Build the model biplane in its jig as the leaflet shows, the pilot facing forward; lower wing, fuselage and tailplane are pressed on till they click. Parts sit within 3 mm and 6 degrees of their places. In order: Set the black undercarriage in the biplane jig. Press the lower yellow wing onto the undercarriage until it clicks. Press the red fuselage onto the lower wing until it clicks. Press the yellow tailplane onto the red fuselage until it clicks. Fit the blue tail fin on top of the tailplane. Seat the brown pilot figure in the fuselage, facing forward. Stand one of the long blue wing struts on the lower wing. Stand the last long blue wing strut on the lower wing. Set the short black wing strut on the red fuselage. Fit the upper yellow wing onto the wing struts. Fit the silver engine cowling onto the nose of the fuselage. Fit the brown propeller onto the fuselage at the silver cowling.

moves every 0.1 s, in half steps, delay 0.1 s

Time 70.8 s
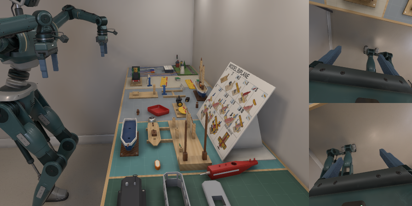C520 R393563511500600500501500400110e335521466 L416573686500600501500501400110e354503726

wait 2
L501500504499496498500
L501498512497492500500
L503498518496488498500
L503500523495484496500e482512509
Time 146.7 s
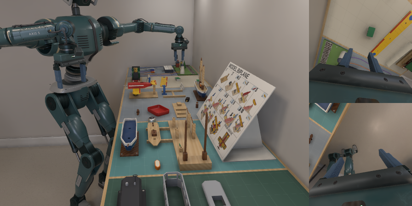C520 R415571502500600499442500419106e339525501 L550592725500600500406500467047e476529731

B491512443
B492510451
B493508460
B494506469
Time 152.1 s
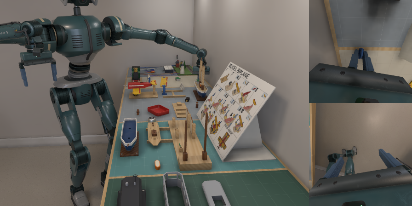C520 R383571509500600499423500436106e310525527 L580626674500600500401500515014e513544693

hold
hold
L501486502
L497470500
L484448492500490500500
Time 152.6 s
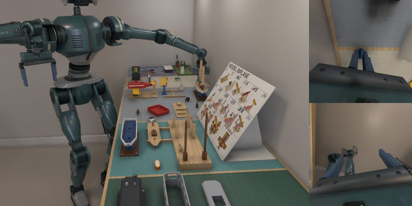C520 R383571509500600500423499436106e310525527 L580625674500600500401500515013e512544694

L468434481500480500500
L447432470500466500500
L430442461498454501500
L420452455498448501500
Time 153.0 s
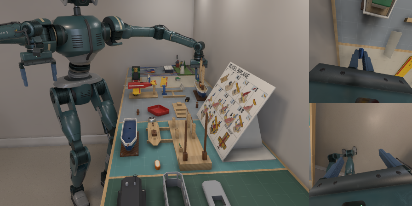C520 R383571509500600500423499436106e310525527 L571610669501600500400501496013e507535706

L414462453498446501500
L411470449500444503500
L410474448500444503500
L410476448500442503500
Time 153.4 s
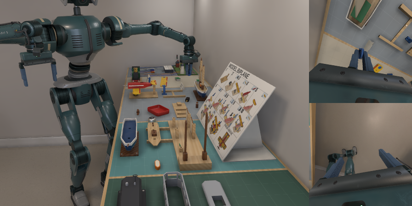C520 R383571509500600500423499436106e310525527 L552602658501600500410501457013e502531712

L410480448498442501500
L409484446498442501500
L407486447500440503500
L409490446500440503500
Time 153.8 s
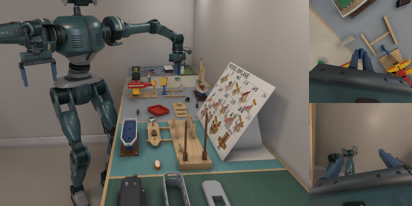C520 R383571509500600499423499436106e310525527 L532598647501600500437500423013e502530713

L409492446498442501500
L408496445498442501500
L410500448501442502500
L419508453501446502500
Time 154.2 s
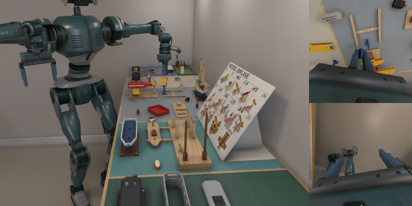C520 R383571509500600499423499436106e310525527 L515596637501600499470500405013e504532710

L433514461498454501500
L455518474498470501500
L476518485498484501500e509508483
L491510494e504498492
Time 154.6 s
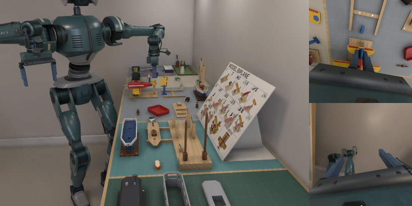C520 R383571509500600499423499436106e310525527 L500599628500600500503500400013e510537701

L499502498
hold
hold
hold
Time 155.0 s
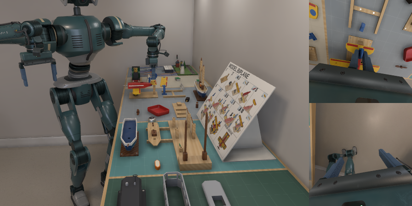C520 R383571509500600499423500436106e310525527 L499600627500600499505499400013e510537701

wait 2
L498502501503498500500
L497506502
L497510502501498502500
L497512502501498502500
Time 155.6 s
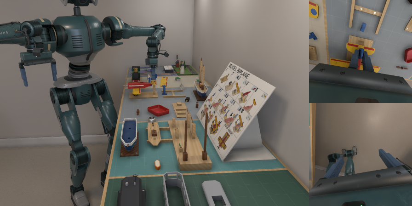C520 R383571509500600500423500436106e310525527 L499601628499600500506500400013e510537701

L498512501
L500510500
L500508500
L500506500
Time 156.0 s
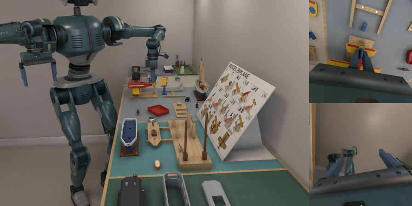C520 R383571509500600500423500436106e310525527 L499603628499600501507501400013e510538700

L500506500
L500508500
L500506500
L500504500
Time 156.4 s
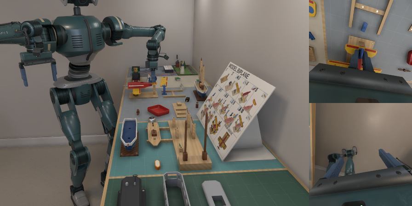C520 R383571509500600499423500436106e310525527 L498605628499600501507501400013e510538700

hold
L500504500
hold
hold
L500500500500500500500
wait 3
L500500500500500500513
hold
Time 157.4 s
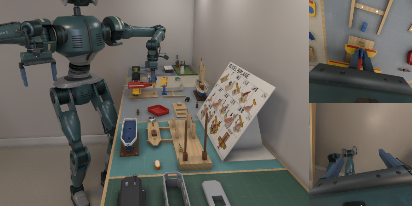C520 R383571509500600500423500436106e310525527 L499605628499600501507501400019e510538700

hold
hold
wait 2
R508508497500494500460 L500490500
R520518493500486500460 L500474500
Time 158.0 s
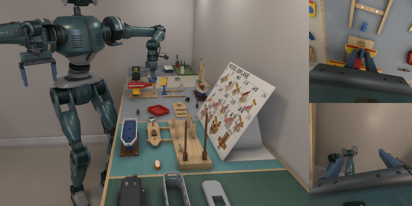C520 R383571509500600499423500436106e310525527 L498605628499600501507501400026e510538700

R536534488500474500460 L502450499
R551548481502464499460 L504430499
R561560478502456499461 L515420493
R567564476500452500500 L530420487
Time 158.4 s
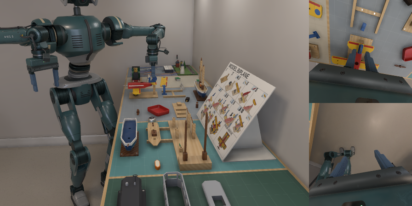C520 R391578506500600500437500423077e316526523 L499595628499600500507500400026e510536701

R569564475500452497500 L549426478
R569564475500452497500 L561434471
R560558477499458498500 L561446471
R549546482499466498500e553506487 L556460475
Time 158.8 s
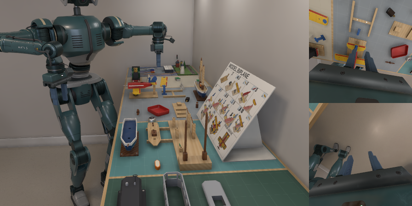C520 R407594500500600500472500404047e335530515 L510577623499600500507500400026e513535695

R534530489500476497500e537502492 L539474483
R521518491500484500500e522504496 L524486489
R509510496500492500500 L511494494
hold
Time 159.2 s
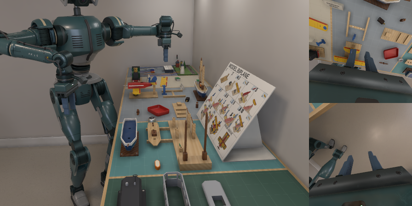C520 R414600498500600500488500401047e341530514 L518572619499600501507501400026e514535691

hold
hold
B500500502
B501498507
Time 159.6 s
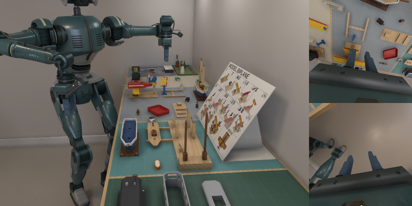C520 R414600498500600500489500401047e341530514 L518572619499600501507501400026e515535691

B503496515
B504494524
B505493533
B507491540
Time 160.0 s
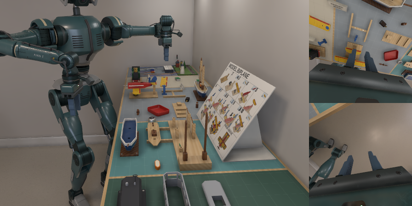C520 R421600497500600500495500400047e346530511 L518572624499600500512501401026e512535694

B508490547
B509488554
B510487560
B511486565
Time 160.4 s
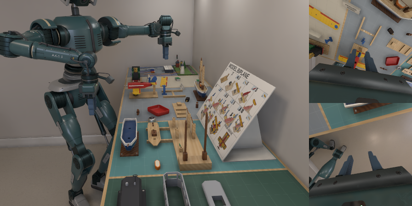C520 R441600498500600500510500400047e363530500 L518572638499600500527500404026e501535706

B512485569
B513484574
B514483577
B514482579
